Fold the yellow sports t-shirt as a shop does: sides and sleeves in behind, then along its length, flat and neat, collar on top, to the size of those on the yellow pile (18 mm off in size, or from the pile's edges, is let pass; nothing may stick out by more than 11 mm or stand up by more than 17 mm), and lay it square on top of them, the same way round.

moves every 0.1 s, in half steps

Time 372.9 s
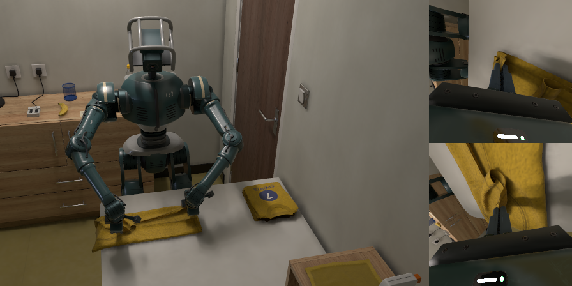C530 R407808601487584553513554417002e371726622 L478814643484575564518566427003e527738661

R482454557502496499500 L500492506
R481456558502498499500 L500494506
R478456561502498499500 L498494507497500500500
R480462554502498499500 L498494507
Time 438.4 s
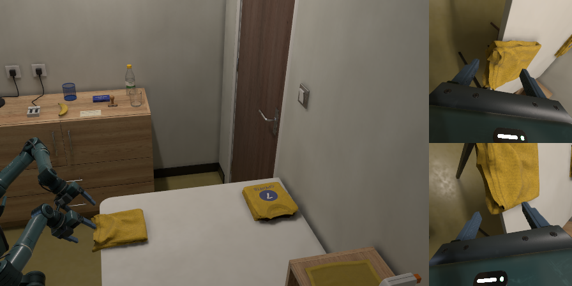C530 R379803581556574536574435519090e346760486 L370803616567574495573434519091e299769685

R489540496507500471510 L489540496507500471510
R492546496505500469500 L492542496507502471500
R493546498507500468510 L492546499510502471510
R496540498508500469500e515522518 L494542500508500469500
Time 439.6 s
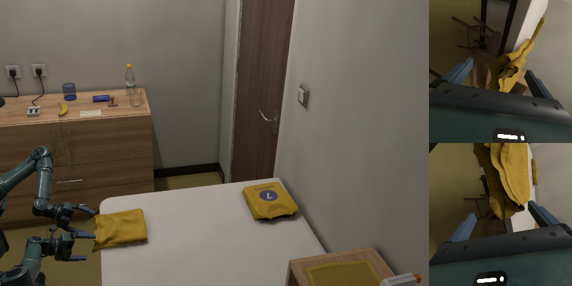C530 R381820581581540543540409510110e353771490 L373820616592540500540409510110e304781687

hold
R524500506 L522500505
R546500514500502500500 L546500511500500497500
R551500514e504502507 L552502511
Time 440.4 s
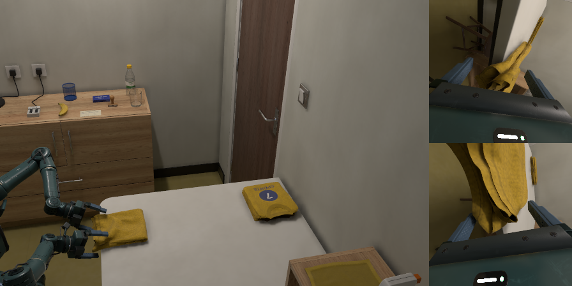C530 R393820585581540542540409510110e354772491 L385820619592539500539408510110e305782686

R500488500 L503488500
R493482498 L499482498
R490480498 L497480500
R487478498 L494478500
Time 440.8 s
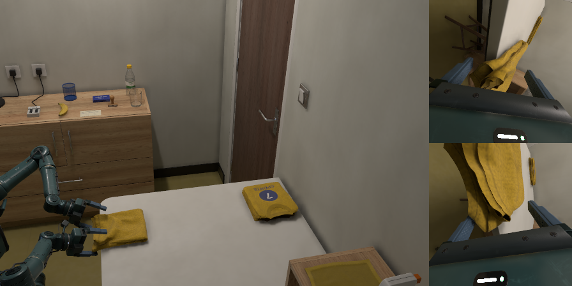C530 R392816584581540542540409510110e353770490 L385816619592539500539408510110e304780686

R487476498 L493478498
R490478498 L493478498
R493480498500500500495 L493478498500500500494
R493484498 L494484500
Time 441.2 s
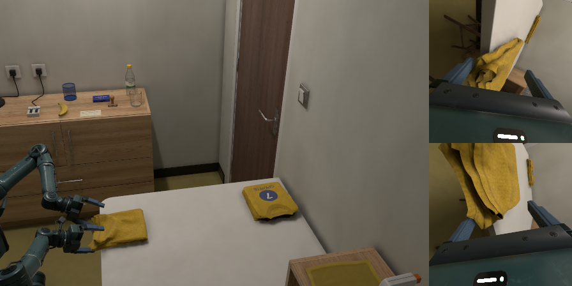C530 R390811584581540542540409510105e352768489 L383811619592539500539408510105e303778686

R494486500500500500490 L494486500500500500490
R497488500 L496488498
R499490498 L497490500
L499496498
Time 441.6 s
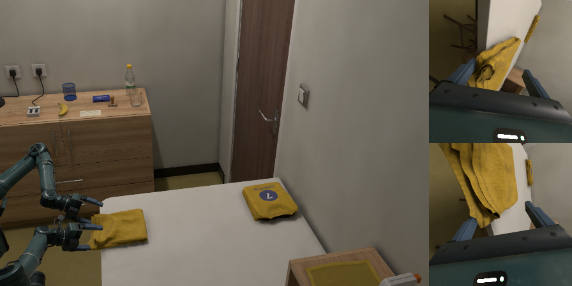C530 R390809584582540542540409510098e351766489 L383809618592539500539408510099e302777686

hold
hold
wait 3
R503504503500500500492e500496503 L501504502501500502492
R507508505503500500484e501500504 L504508502500500503484
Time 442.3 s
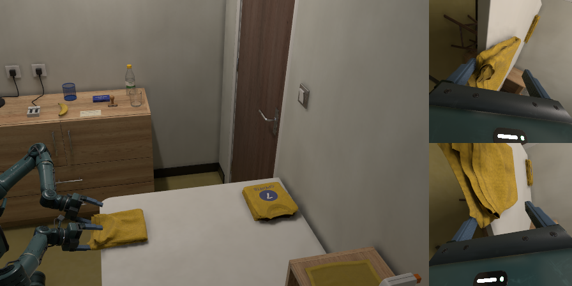C530 R390809584581540542540409510098e351766489 L383809618592539500539408509097e302777686

R508510504 L505510503
R508512501500500500482 L504510502500500500484
R507510502 L504510502
R507508502500500500487 L503510500500500500486
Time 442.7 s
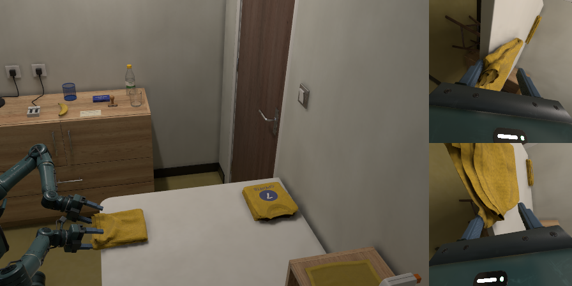C530 R391812584581540542539409510071e351767490 L384812619592540500540409510072e303778686

R507508502 L503508500
R504508502 L503508500
R501506502
hold
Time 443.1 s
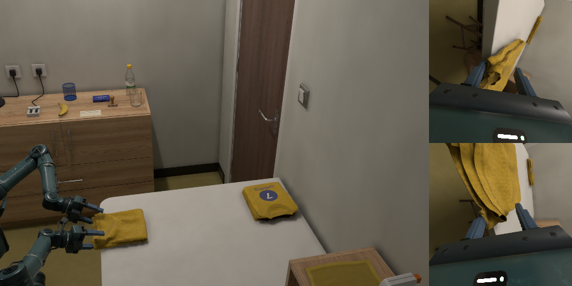C530 R392813585581540542540409509061e352768490 L384813619592540500540409510061e303779686

L500500500
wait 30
R499504498500500500489 L497502500500500500489
R497506497500500500478 L496506498500500500478
R496508495 L496508498
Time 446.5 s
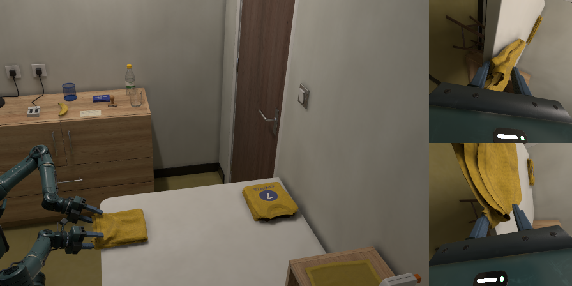C530 R392814585581540543540409509049e352769490 L384814619592540500540409510047e303779686

R496506498500500500481 L496508498500500500484
R496506498 L494508500e500498500
R496508498500500500490 L494508500500500500490e502496496
R496508498 L496506498
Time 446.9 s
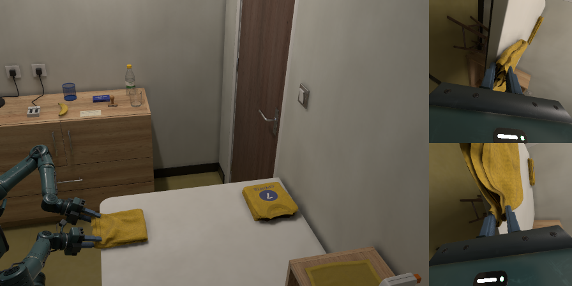C530 R391815584581540543540409509021e353769490 L383815618592540500540409510022e304779686

R496508498500500500490 L496506498500500500490
R497506500498500501490 L497506500
R497506500 L497506500
hold
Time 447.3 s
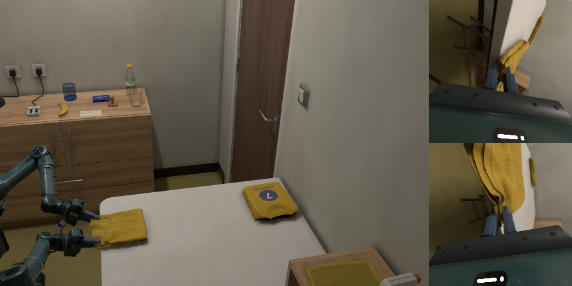C530 R390817584581540542540409510012e353770490 L382817618592540500540409510013e304780686

hold
hold
R500502500
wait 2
R500500500500500500494 L500500500500500500494
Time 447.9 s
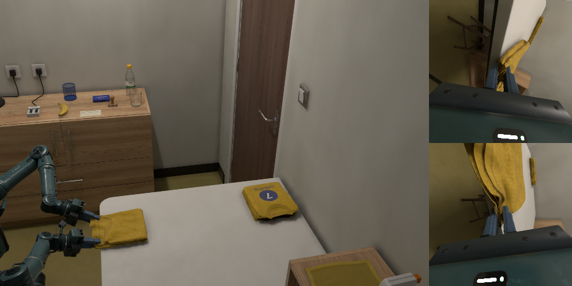C530 R390817584581540542540409510012e353770490 L382817618592540500540409510013e304780686

R500500500500500500494 L500500500500500500494
R500500500500500500495 L500500500500500500495
hold
hold
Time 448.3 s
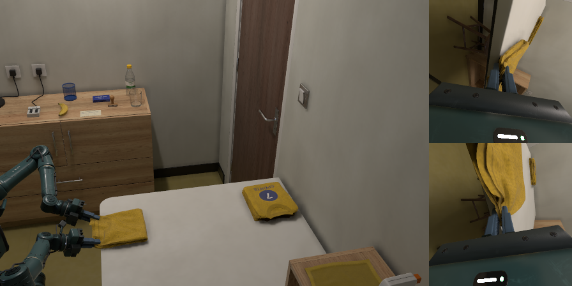C530 R390817584581540542540409510007e353770490 L382816618592540500539409510008e304780686

hold
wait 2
R490500498 L490502498
R481498496 L481500496
R476498494 L475498495
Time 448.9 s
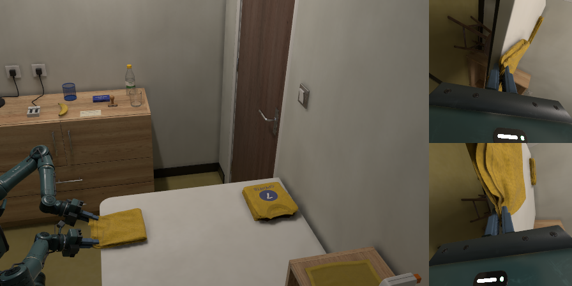C530 R388817583581540542540409510007e353770490 L380817618592540500539409510008e304780687

R478498495 L475498495
R478498495 L476500494
R478498495 L479500494
L486498496
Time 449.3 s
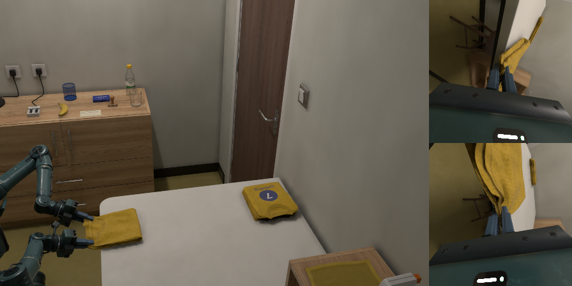C530 R383816582581540542540409510007e352769489 L375816617592540500540409510008e303779687

R496500498
R500500500 L500500500
hold
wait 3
L502498499500500500503
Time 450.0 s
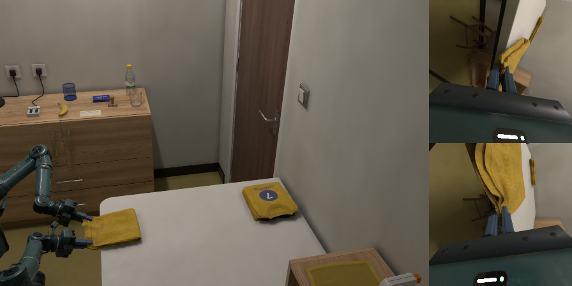C530 R383816582581540542540409510007e352769489 L375816616592540500540409510008e303779687

L502496496500502500514
L502496496
L502494499499502498513
L502494499
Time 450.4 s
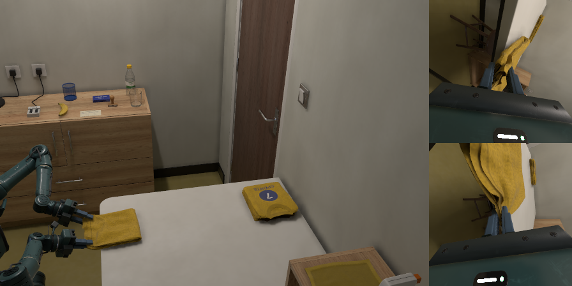C530 R383816582581540542540409510007e352769489 L375815616592540499540409510030e303779687

L499494498500502500522
L495494497500502500500
L487492498500502500530
L483494496
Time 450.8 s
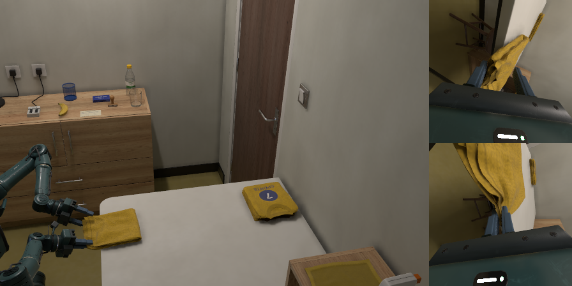C530 R383816582581540542540409510007e352769489 L374814615592540498540409509060e302779687

L481496496500500500528
L482500494500500497500
L483506496502500496527e503498497
L489514496502500496500e506502498
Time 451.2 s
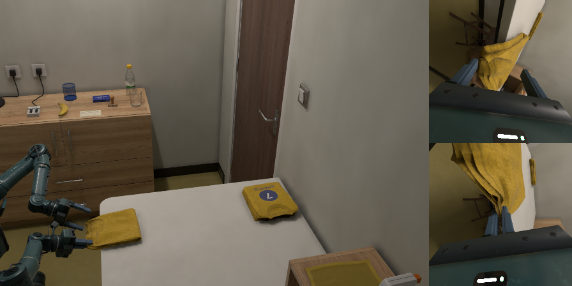C530 R383816582581540542540409510007e352769489 L370814614592538498538408509096e302778687

L493518498502500496512e509510498
L497524500500500497500e509516498
L503524500500500497500
L510526502500500497500
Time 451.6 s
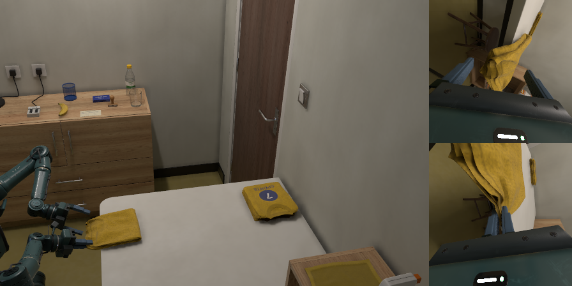C530 R383816582581540542540409510007e352769489 L369819614593536498536407508108e304781687

L514526504
L511518504
hold
hold
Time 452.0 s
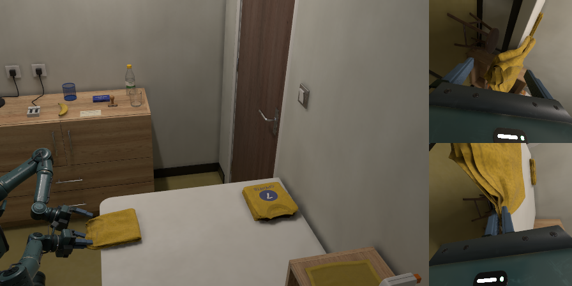C530 R383816582581540542540409510007e352769489 L371822615594535498535407508108e305784687

hold
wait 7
L531504508
L563508515
L571508519e506502495
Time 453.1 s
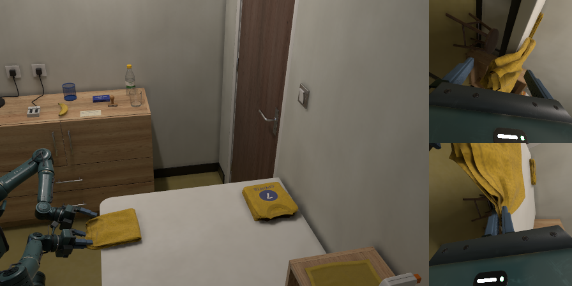C530 R383816582581540542540409510007e352769489 L378823616594535498535407509108e305785687

L560504515e506498495
L544500512e505500496
L533500509e505502496
L515494503e502500499
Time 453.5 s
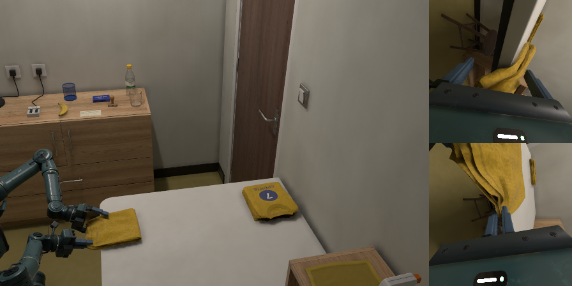C530 R383816582581540542540409510007e352769489 L388824619594535498535407509108e306785686

L500488500e499494498
L487488498e496490501
L483488496
L481488496
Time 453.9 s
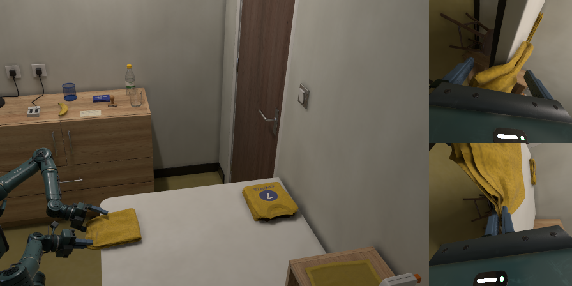C530 R383816582581540542540409510007e352769489 L386821619594535498535407508108e306783686

L481488496500500503500
L481486496
L481482496500500503497
L483480496
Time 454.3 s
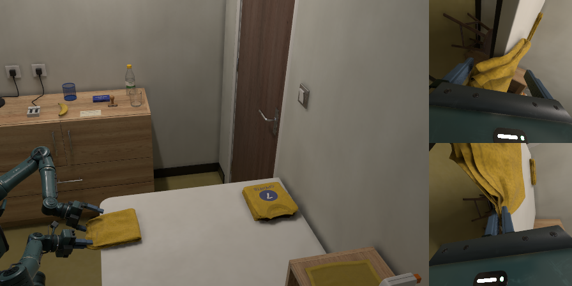C530 R383816582581540542540409510007e352769489 L382818618593537498537407509108e304781687

L486478496500500503500
L489480496500500503492
L490480498498498501483
L492482499498498501500
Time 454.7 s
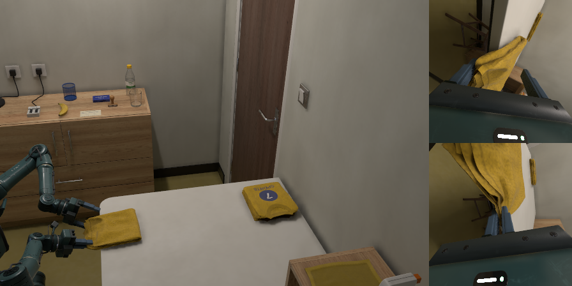C530 R383816582581540542540409510007e352769489 L380814617592538498538408509088e303778687

L492486496500500503483
L493490498
L493494498
hold
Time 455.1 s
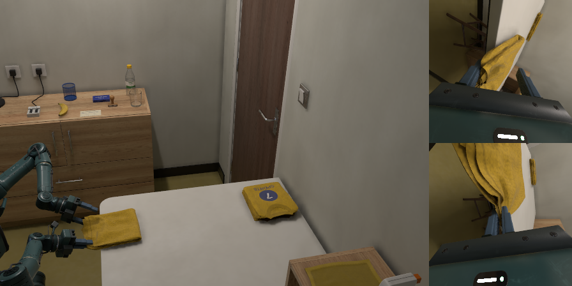C530 R383816582581540542540409510007e352769489 L378811617592539498539408509071e302777687

L499498498
hold
L500500500
hold
L498502501498500501484
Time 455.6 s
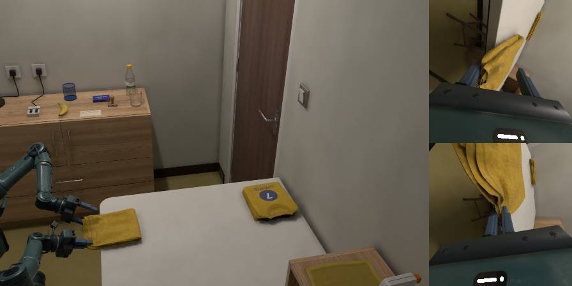C530 R383816582581540542540409510007e352769489 L378811616592539498539408509071e302776687

L497506500
L493512498498500501469
L493514498e500502503
L492512499499500498479
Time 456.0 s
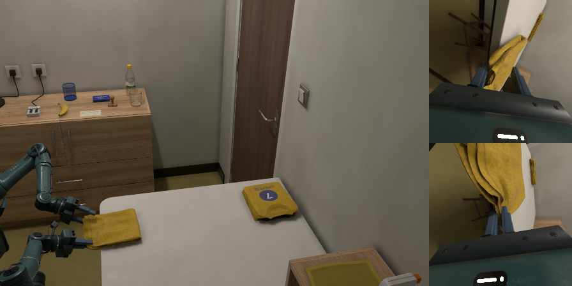C530 R383816582581540542540409510007e352769489 L377813616592540498540409510042e302777687

L493510498
L493510498500500500489
L496508498
L496506498500500500490
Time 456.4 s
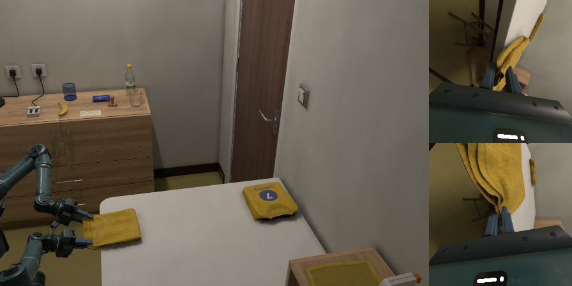C530 R383816582581540542540409510007e352769489 L375815616592539498539409510022e302778687

L496506498
L496506498
L497504500
hold
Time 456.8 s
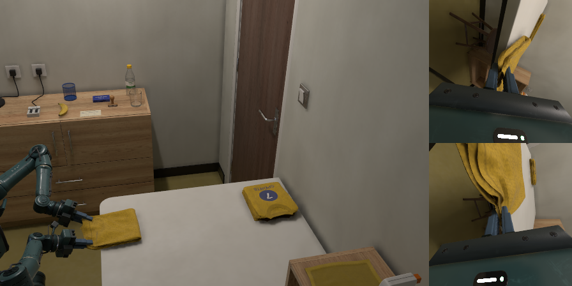C530 R383816582581540542540409510007e352769489 L374816616592539498539409510013e302779687

hold
hold
L500500500500500500494
L500500500500500500494
L500500500500500500494
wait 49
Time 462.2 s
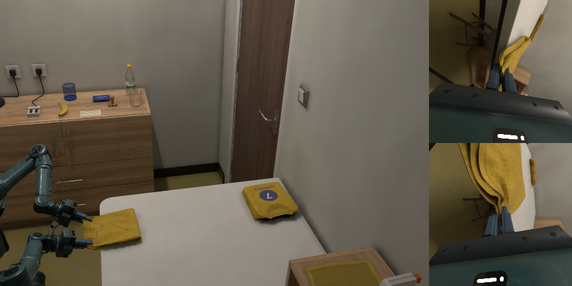C530 R383816582581540542540409510007e352769489 L375816616592539498539409510008e302779687

R504490502498500507500 L504490502499500508500
R510480502496500514500e485474492 L510480502497500515500
R513472502496500517500e481470490 L513472502496500519500
R513474502497500518500e482476491 L514474504496500519500
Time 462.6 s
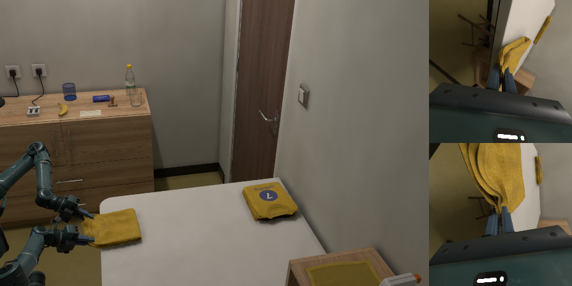C530 R385812582577549541549413512007e350765488 L377812616587549497549414512008e301775687

R514472504496500519500 L515472506496500519500
R514472504495498522500 L514472504495500522500e492468491
R517470504495498522500 L517470504495500522500
R517470504497500521500 L517470504494500521500
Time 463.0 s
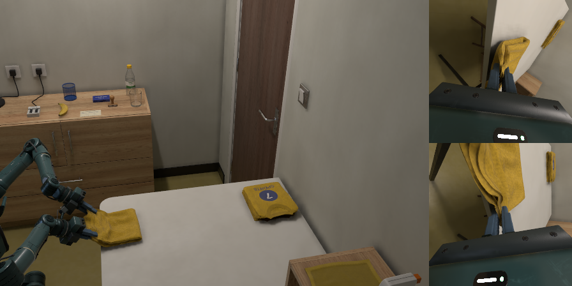C530 R388806583568562539561422515007e347761487 L380806617578562495562423515008e299769685

R508482504496500514500 L510482502496500514500
R501494502 L503494500
hold
hold
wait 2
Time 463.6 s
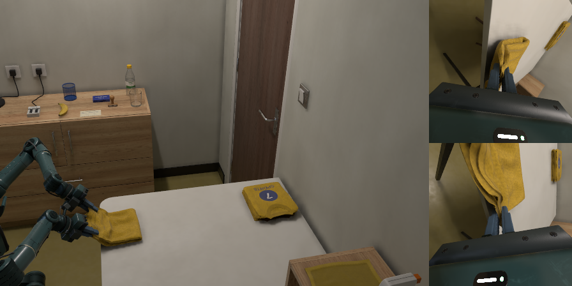C530 R389805584566565539564425517007e347760488 L381805617576565494565426516008e299768684

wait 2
R500496500 L500496500
R500490500e498488501 L500490500e498488501
R500480500e500478500 L500480500e498478501
R500474500e500470500 L500474500e500472500
